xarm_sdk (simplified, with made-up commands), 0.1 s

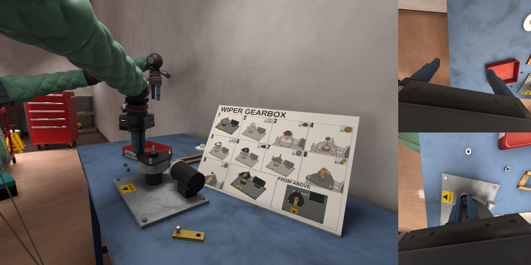R 619 -249 976, 0 0 -100, 83 55 0, 12. L 809 275 1123, 0 0 -100, 0 -100 0, 110. Camera 518 -903 1183, 44 87 -22, 90 -44 3
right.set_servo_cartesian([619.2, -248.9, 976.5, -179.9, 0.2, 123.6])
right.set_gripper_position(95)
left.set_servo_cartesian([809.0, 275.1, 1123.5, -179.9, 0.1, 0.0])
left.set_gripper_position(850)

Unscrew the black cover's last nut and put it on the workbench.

right.set_servo_cartesian([618.2, -249.8, 975.9, -179.8, 0.1, 151.1])
right.set_gripper_position(57)
left.set_servo_cartesian([809.0, 275.5, 1123.5, -179.9, 0.0, 0.0])
